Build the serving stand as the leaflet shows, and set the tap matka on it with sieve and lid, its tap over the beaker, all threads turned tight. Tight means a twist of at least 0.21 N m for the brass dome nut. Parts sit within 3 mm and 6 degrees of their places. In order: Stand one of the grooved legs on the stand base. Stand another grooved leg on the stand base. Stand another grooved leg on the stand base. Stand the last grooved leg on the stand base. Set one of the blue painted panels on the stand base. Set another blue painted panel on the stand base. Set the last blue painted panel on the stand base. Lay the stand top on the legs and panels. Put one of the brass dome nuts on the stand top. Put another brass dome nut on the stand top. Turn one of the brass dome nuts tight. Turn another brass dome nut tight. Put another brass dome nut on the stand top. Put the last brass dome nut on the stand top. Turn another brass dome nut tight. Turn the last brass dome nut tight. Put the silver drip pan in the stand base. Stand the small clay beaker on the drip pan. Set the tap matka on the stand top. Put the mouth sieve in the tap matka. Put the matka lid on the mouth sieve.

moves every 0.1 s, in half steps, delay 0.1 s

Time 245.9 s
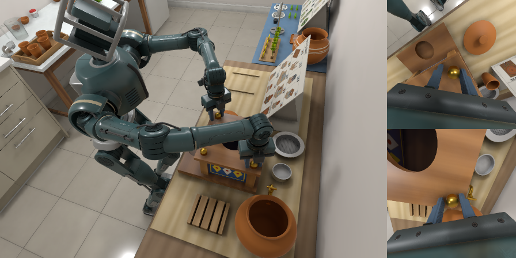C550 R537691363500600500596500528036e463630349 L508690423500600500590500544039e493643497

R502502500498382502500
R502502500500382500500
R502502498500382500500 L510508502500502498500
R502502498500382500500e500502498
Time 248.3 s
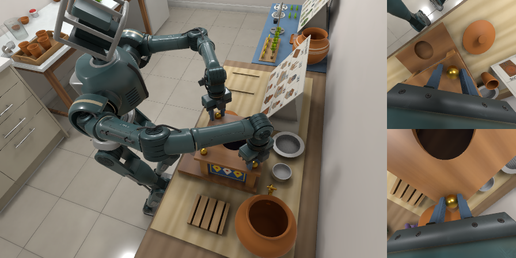C550 R537691363500600499589500546028e463631349 L509690423501600500590499544040e493643497

R500502498500612500500
R499502496502612498500
R499502496502614500500
R496502497502608502500
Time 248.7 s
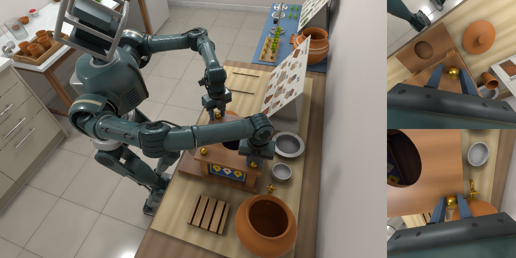C550 R538691363501600499594499466028e463628350 L509690423501600500590499544040e493643496

R498502500500568500500
R498500502500524500500
hold
hold
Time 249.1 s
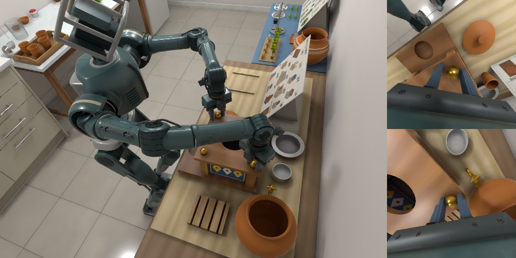C550 R537691363501600499565499424027e463627351 L509690423501600500590499544040e493643496

R498500502500500502513 L508504500
L510500500498492500497
L510500500498452500500
L504500501500410500500e499492504
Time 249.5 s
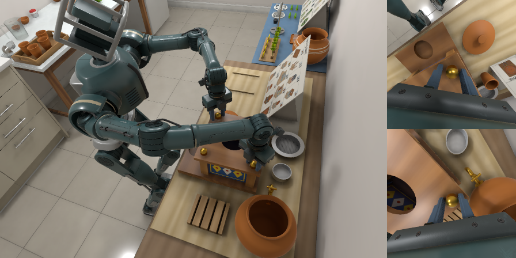C550 R537691363500600499565499424037e463627351 L510690423501600500589499546037e493643496

L500500502500388500500
R500502500 L500500502500384500500
L502500500500382500500
L500500500500382500500
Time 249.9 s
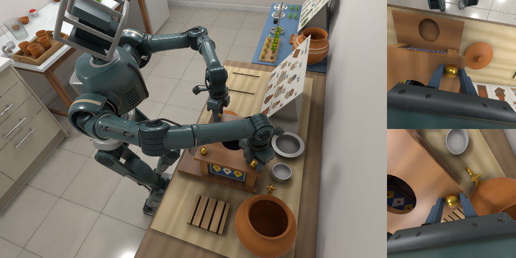C550 R537691363500600499565499424040e463627351 L510690424501600500533500594037e493641497

L500500500498384500500
L500500500498384500500
L500500500500382502500
L498500498500382502500e498490502
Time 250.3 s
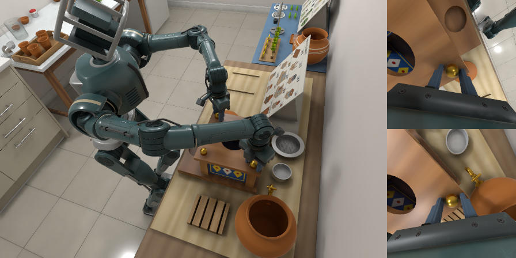C550 R537691363500600499565499424040e463627351 L510690424501600500449501586037e493640497

L500500498498382500500
L500500500498384500500
L500500502500382502500
L500502500500382502500
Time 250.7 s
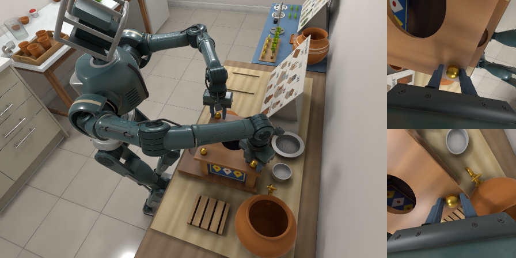C550 R537692363500600499565500424040e463627351 L510690423501600500401501517037e493639497

L500500498500384500500
L500500500500390500463
L500500502500430500500
L500500502500474500500
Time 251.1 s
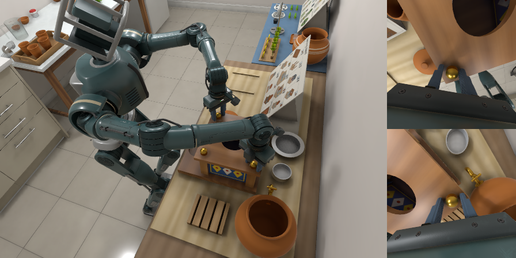C550 R537692363500600499565500424040e463627351 L510690423501600500423501437032e492637497

hold
L504500501500508500500
L504500501500546500500
L502500502500588500500
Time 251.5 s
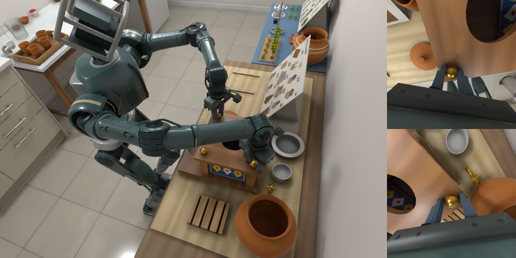C550 R537692363500600499565500424040e463627351 L510690423501600500429500430027e492637497

L502500502500610498500
L504500503500614498500
L504500503500616500500
L504500503500616498500e500500500
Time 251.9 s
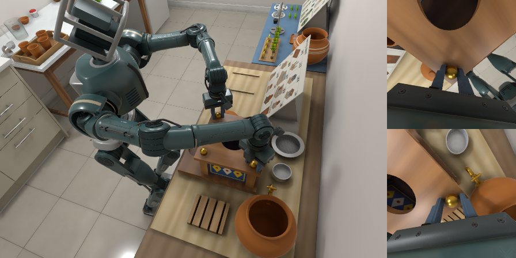C550 R537691363500600499565499424040e463627351 L510690423501600499400501493028e493639497

L506502503500614498500
L506502503500614498500
L504500501500616498500
L504500499500616498500
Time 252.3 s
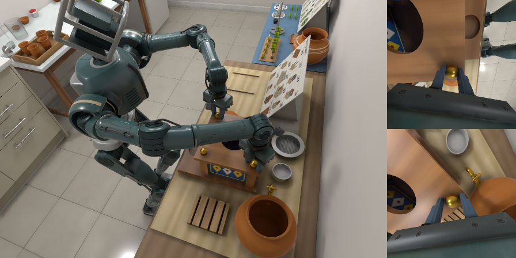C550 R537691363500600499565499424040e463628351 L510690424500600500427501569028e493640497

L502500498500614498500
L500500498500614498500
L498500498498614500500
L498500500500614500500
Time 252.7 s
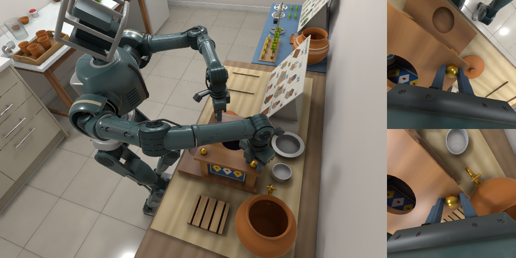C550 R537692363500600499565500424040e463628351 L511690423501600500502500600028e493641497

L500500502500612498500
L500500502502606500500
L502500502500566500500
L502500502500526500500
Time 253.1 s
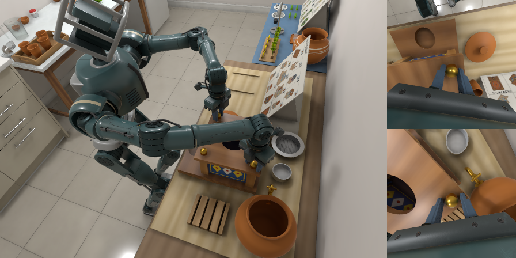C550 R537692363500600499565500424040e463628351 L510690423501600500574500567028e493642497

hold
hold
L502502502500524498500
L502502502500542498500
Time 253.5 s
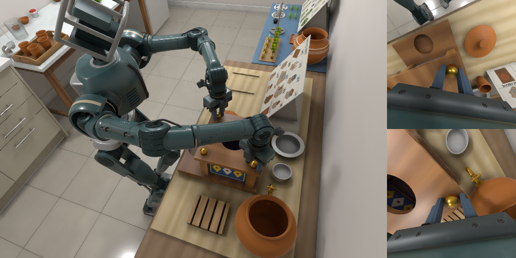C550 R537692363500600499565500424040e463628351 L510690423501600499581500558027e493642497

L504500503502532500500
hold
hold
hold
